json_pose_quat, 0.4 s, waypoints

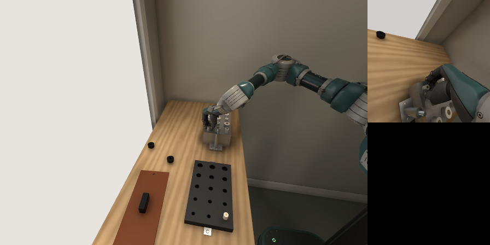R 570 -263 943, 0 -1 -100, 67 -74 0, 6, tips 15 35 124, 24 57 125, 6 55 125, -10 43 56, -22 42 51. Base. Camera 583 391 1439, 13 -80 -59, -99 -15 -1
{"arm": {"position": [0.570, -0.263, 0.943], "rotation": [0.003, 0.933, 0.361, -0.002], "gripper": 0.006, "thumb": [0.015, 0.035, 0.124], "index": [0.024, 0.057, 0.125], "middle": [0.006, 0.055, 0.125], "ring": [-0.010, 0.043, 0.056], "little": [-0.022, 0.042, 0.051]}, "base": [0.000, 0.000, 0.000]}

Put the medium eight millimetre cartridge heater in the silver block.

{"arm": {"position": [0.570, -0.262, 0.945], "rotation": [0.002, 0.931, 0.365, -0.006], "gripper": 0.009, "thumb": [0.015, 0.033, 0.124], "index": [0.025, 0.059, 0.126], "middle": [0.006, 0.056, 0.126], "ring": [-0.011, 0.044, 0.055], "little": [-0.021, 0.042, 0.051]}}
